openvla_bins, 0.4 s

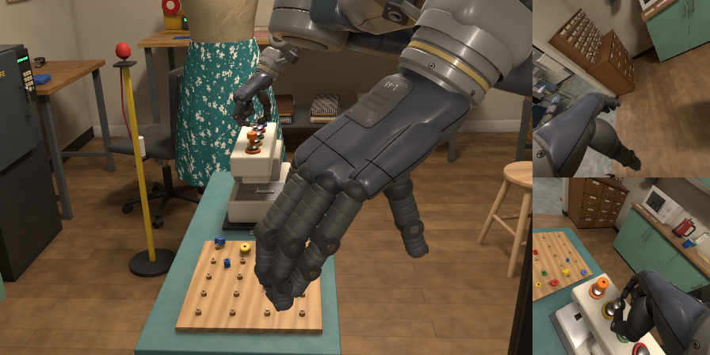R -34 -131 1373, 9 96 27, -92 18 -34, 11, tips 18 28 108, 18 63 108, 7 45 62, -10 42 56, -22 42 51. L 60 60 392, 4 92 39, 95 -16 27, 96, tips 15 12 123, 21 -106 124, 4 -106 125, -13 -107 122, -28 -104 102. Base. Camera 661, -4 -92 -39

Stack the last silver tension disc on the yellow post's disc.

129 135 131 128 128 128 0 128 128 128 128 128 128 128 128 128 128 128 128 128 128 128 128 128 128 128 128 128 255 128 128 128 128 128 128 128 128 128 128 128 128 128 128 128 128 128 128
